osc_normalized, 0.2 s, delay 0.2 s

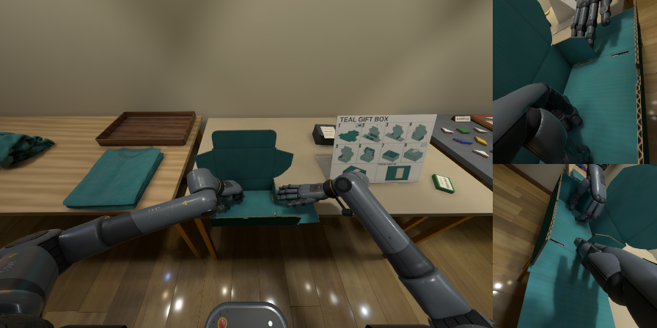R 478 -221 788, 3 7 -100, 34 94 8, 28, tips 58 103 74, 33 143 97, 6 153 102, -22 144 97. L 486 53 800, -2 4 -100, -67 75 5, 30, tips 17 -24 124, 25 -69 125, 6 -71 125, -15 -70 121. Base. Head 0 45. Camera 128 0 1380, 71 0 -71, 0 -100 0

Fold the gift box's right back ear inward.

[-0.041, 0.126, -0.003, 0.010, -0.003, -0.029, 0.42, 0.000, 0.000, 0.000, 0.000, -0.009, 0.008, 0.000, 0.000, 0.000, 0.000, 0.000, 0.000, 0.000, 0.000, 0.000, 0.000, 0.000, 0.000, 0.24, 0.000, 0.000, 0.000, 0.000, 0.000, 0.000, 0.000, 0.010, -0.002, 0.000, 0.000, 0.000, 0.000, 0.000, 0.000, 0.000, 0.000]
